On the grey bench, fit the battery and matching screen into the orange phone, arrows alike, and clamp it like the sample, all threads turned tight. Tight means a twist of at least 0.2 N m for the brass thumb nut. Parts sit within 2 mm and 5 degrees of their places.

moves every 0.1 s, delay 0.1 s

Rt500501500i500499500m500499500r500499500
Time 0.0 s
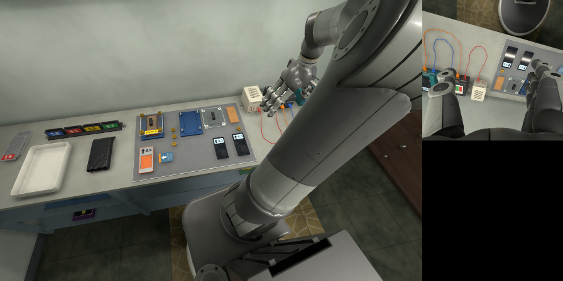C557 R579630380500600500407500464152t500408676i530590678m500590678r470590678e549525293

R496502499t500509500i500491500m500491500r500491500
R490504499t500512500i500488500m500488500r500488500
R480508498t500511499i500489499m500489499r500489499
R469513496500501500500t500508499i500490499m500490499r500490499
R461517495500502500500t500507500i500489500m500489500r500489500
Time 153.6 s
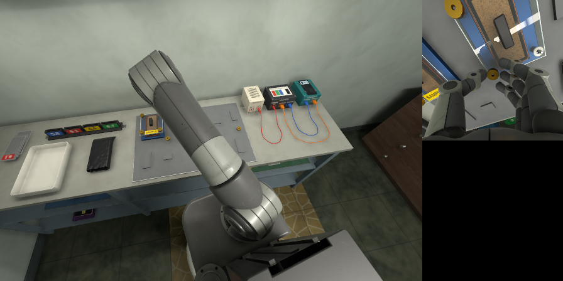C557 R458706406500600501598500482028t500475675i530521676m500527678r470520676e472567337

R500500499500449500500t500498500i500503501r500504501
R500500500500449500500m500499500
R500499500500450500500i500503501r500503501
R500499500500450500500t500499500i500502501r500502501
R500500500499450500500i500502501r500502501
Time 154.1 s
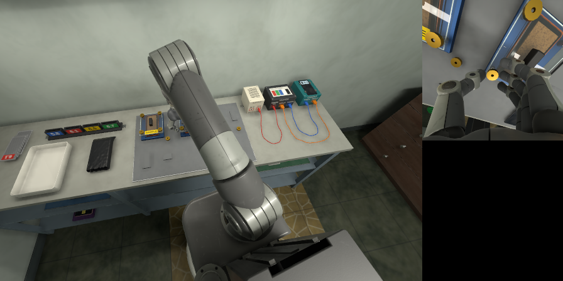C557 R458706406500600501577499564029t500473676i530524677m500525678r470523677e480564341

R500500500499450500500
R500500500500450500500
R500500499500450500500r500501500
R500500500500450500500
R500500501500450500500e521501511
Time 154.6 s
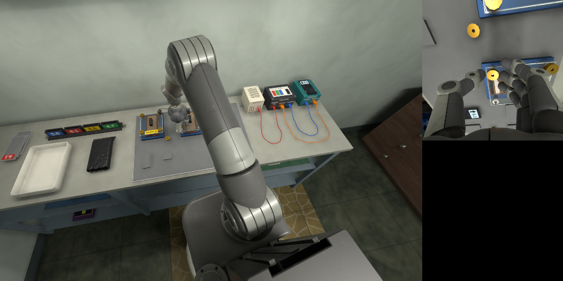C557 R458706406500600501490499599030t500473676i530525678m500525678r470525678e490564347

R501500500500450500500
R501500499499450500500
R500500499499450500500
R500500501500450500500
R500500500500450500500
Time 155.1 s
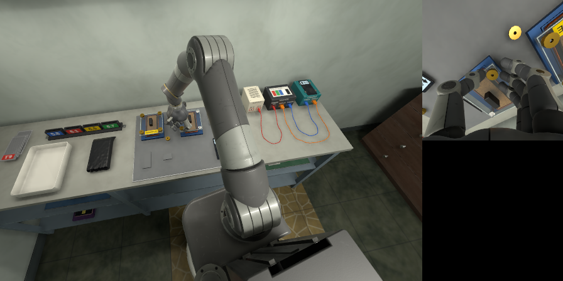C557 R458706406500600500408500538030t500473676i530525678m500525678r470525678e502565353

R500500500500450500500
R500500500500449500500
R500501500500449500500
R500500500500450500500
R500500500500450500500
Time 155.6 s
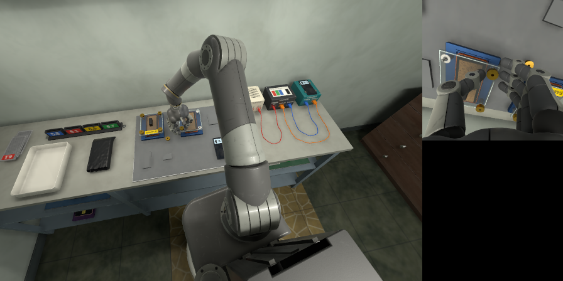C557 R458706406500600500412500453030t500473676i530525678m500525678r470525678e509568356

R501500500500450500500
R501500500500450500500
R500500500500450500500
R499500499500450500500
R500500500500450500500t500504500i500496500m500496500r500496500
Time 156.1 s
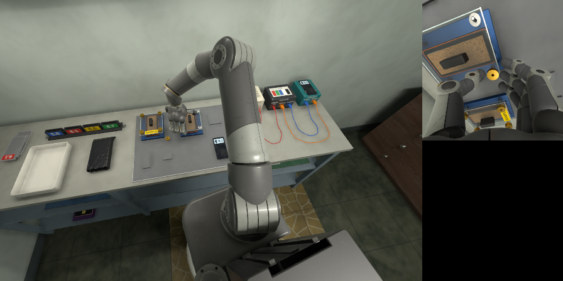C557 R458706406500600500499500400030t500473676i530525678m500525678r470525678e517572360

R500500500500449500500i500495500m500495500r500495500
R500500500501453500500t500504500i500495500m500495500
R500500500500471500500t500504500i500496500m500499500r500496500
Rt500502500i500500499m500499500r500500499
Rt500505498i500499499m500497499r500499499
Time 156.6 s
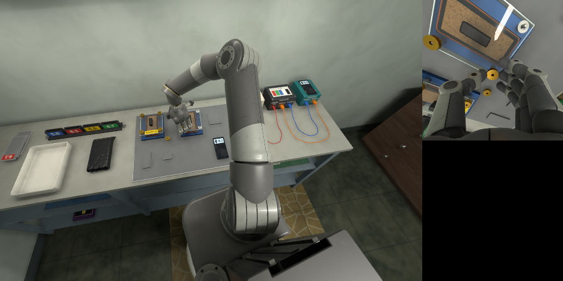C557 R458706406500600500560500420023t500476676i530519678m500523678r470520678e521574361

Rt500508497i500498499m500494498r500497499
R500500500501504500500
R500500499500522500500t500508497i500497499m500493498r500497499
R501500499500541500500m500492498r500498500e494496498
R501500500500550500500i500498500
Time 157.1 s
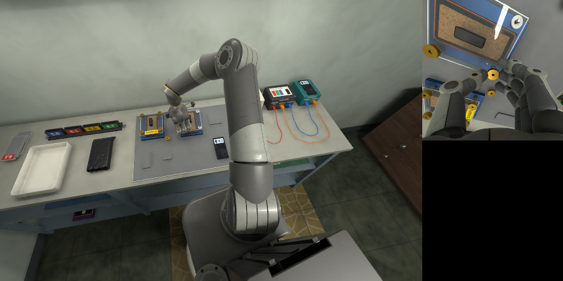C557 R458706406500600500531500405021t500478675i530517676m500522678r470517677e519573361

R501500499500551500500t500507498
R500500499500551500500
R500499499500551500500i500499500r500499500
R500500499500551500500t500508498
R500500499500551500500i500499500
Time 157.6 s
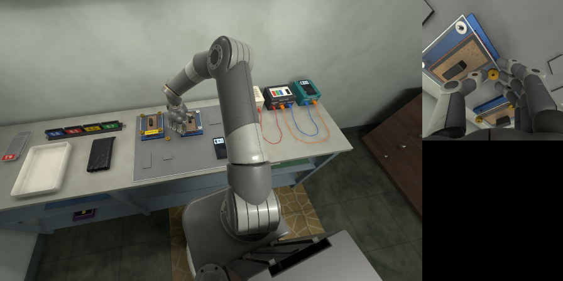C557 R458706406500600500437500422021t500478675i530515677m500522678r470516677e512570358

R500499499500551500500m500492498
R499500499500551500500r500499500
R499500500500551500500t500509497i500499500
R499500500500551500500
R499500500500551500500
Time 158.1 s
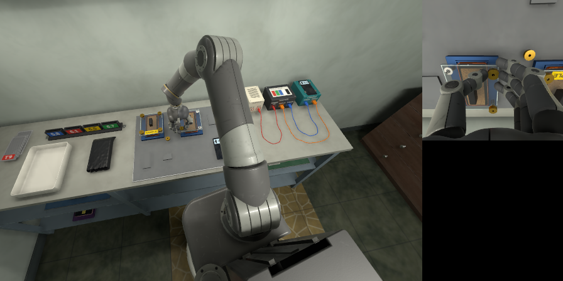C557 R458706406500600500400500500021t500478675i530515677m500522678r470515677e506567355

R499500500501551500500
R499500500501551500500t500507498
R499499500500551501500e487498493
R499500501500550501500i500501500r500501500
R499500501500550500500t500507498
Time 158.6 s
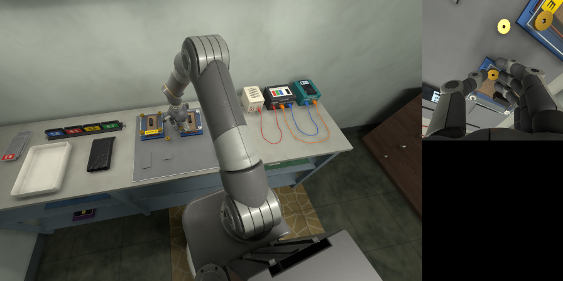C557 R459706405500600500445500583021t500478676i530514677m500522679r470515677e498564350

R499499501500551500500t500506498m500493498
R499500501500551500500
R499500501501551500500t500507498
R499500501501551500500
R500500501500551500500
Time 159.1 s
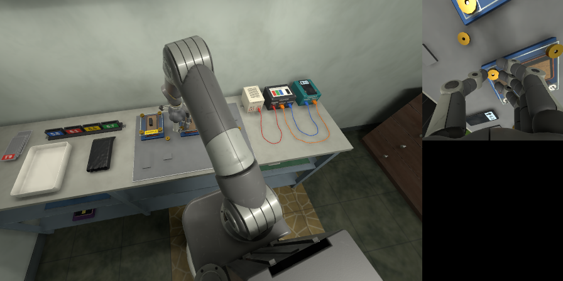C557 R458706405500600500548500588021t500478676i530515677m500522679r470516677e486564344

R500500502500551500500
R500500501500551500500e484502492
R500500501500551500500
R501500501500551500500
R501500501500550500500t500504498m500494498
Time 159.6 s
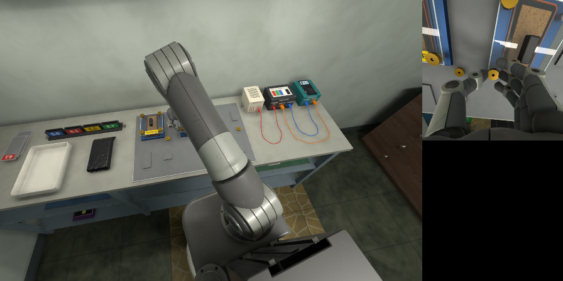C557 R458706405500600500598500518021t500478676i530515677m500522679r470516677e478565340

R501500501500550500500t500501499m500498499
R501500500500547499500t500499500i500501500m500501500r500501500
R500500500500529499500t500498500i500503500m500502500r500502500
R500500500501506500500t500497500i500504500m500504500r500504500
R501500500500480500500t500496500i500505500m500504500r500505500
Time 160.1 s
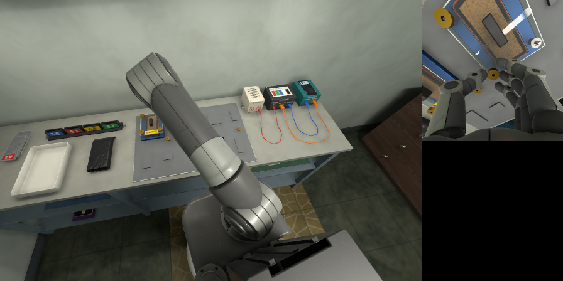C557 R458706406500600500585500448025t500476676i530517677m500525679r470517677e469568335

R501500500500459500500t500496500i500506501r500507501
R500500500500450500500i500506501m500500499
R500500499500449500500r500504501
R500499500500450500500i500503501
R500499500500450500500
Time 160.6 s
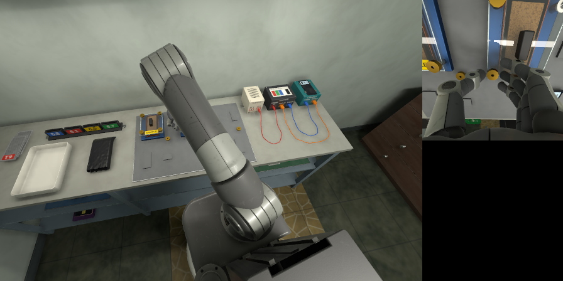C557 R458706405500600500597500524030t500473676i530524678m500526678r470524678e476566339

R500500501500449500500r500501500
R500501500499449500500
R500500499499450500500e521499512
R500500500500450500500
R501500500500450500500
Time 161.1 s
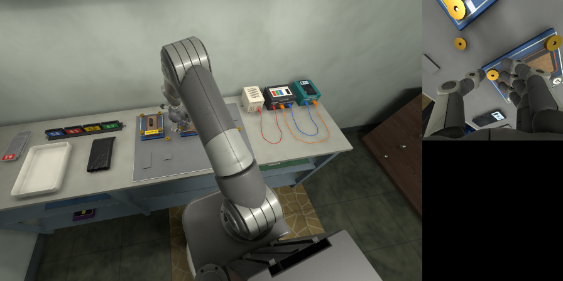C557 R458706406500600500533500594030t500472676i530525678m500526678r470525678e486564345

R500500500500450500500
R500500501500450500500r500502501
R501500500500450500500
R501500499500450500500
R500500500499450500500
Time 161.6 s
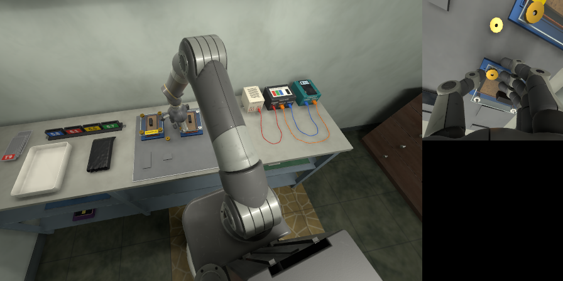C557 R458706406500600501441499580030t500472676i530525678m500526678r470526678e496564350

R500500500499450499500
R500500500500450500500
R500500500500450500500
R500500500500450500500
R500500500500450500500
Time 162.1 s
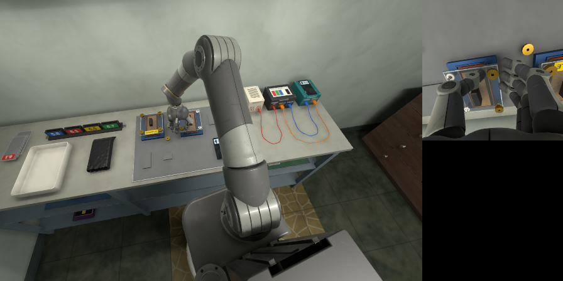C557 R458706406500600500400500496030t500472676i530525678m500526678r470526678e505566354

R500500499500450500500
R500500500500450500500
R500500501500449500500
R500500500500450500500
R500500500500450500500
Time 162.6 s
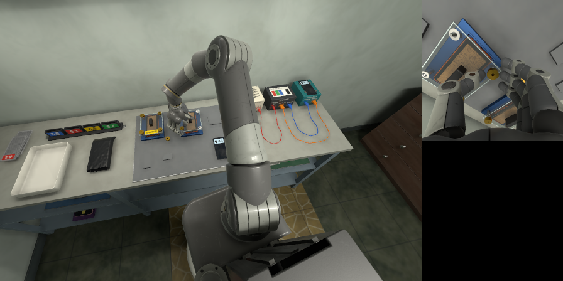C557 R458706406500600500448500415030t500472676i530525678m500526678r470526678e513570358

R500500500500450499500
R500500500500449500500t500504500i500495500m500496500r500495500
R500500499500449500500t500505500r500494500e514509506
R501500500500453500500t500505500i500494500m500496500r500494500
R500500500500472500500t500504500m500496500
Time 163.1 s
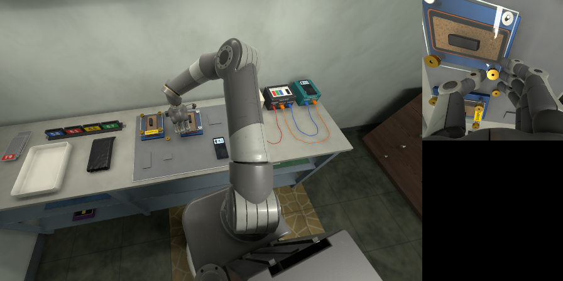C557 R458706405500600500541500409024t500476676i530521678m500523678r470521678e520573361

R499500500500491500500t500502499i500499499m500499500r500499499
Rt500504498i500498499m500497499r500498499
Rt500508497i500497498m500495498r500497498
R500500500500504500500t500509497i500497499r500496499
R500500499500522500500i500497499m500494498
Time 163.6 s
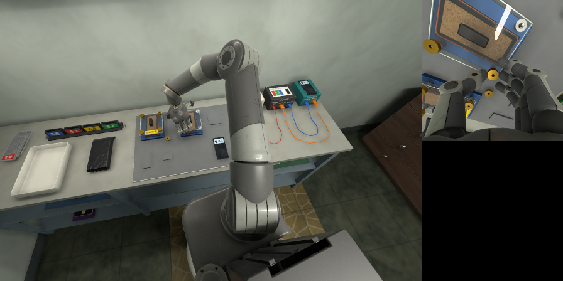C557 R458706406500600500554500416022t500478675i530517677m500523678r470517677e521575361

R500500499500541500500
R501500499500549500500
R501500499500551500500i500499500m500493499r500499500
R501500499500551500500
R500499499500551500500i500499500m500493498
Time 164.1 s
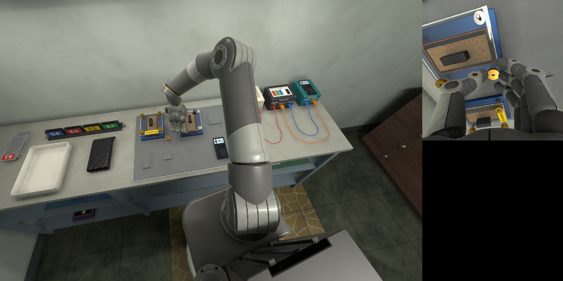C557 R458706406500600500468500405021t500479675i530515676m500522678r470515677e515571359

R500500499500551500500t500508498r500499500
R500500499500550500500
R500500499500550500500i500499500
R500500499500551500500e489495495
R499500499500551500500
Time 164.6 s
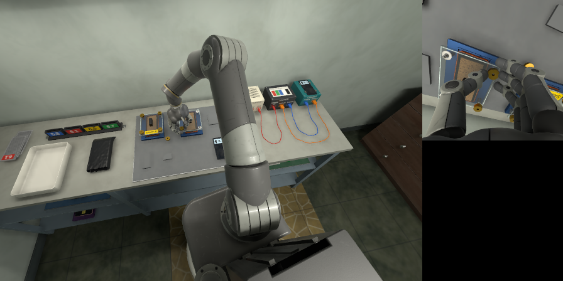C557 R458706406500600500407501464020t500479676i530514676m500522678r470514677e509568356

R499500499500550501500t500507497
R499500499501550501500t500506498i500501500m500494498r500501500
R498500500500550500500
R498499500500551500500t500505498
R498500500500551500500t500506498
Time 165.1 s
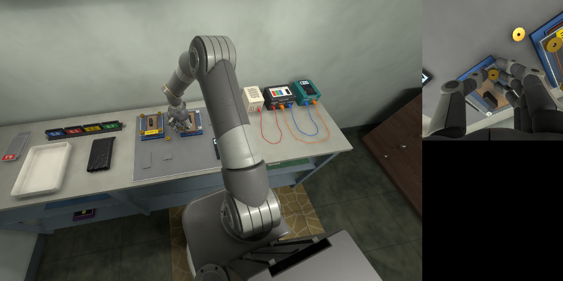C557 R458706405500600500424500565021t500478676i530514676m500522678r470515677e500565352

R499500501500550500500t500507497r500499500
R499499501500550500500t500508497i500499500m500493498
R499500501501550500500
R499500501501550500500
R499499501501551500500
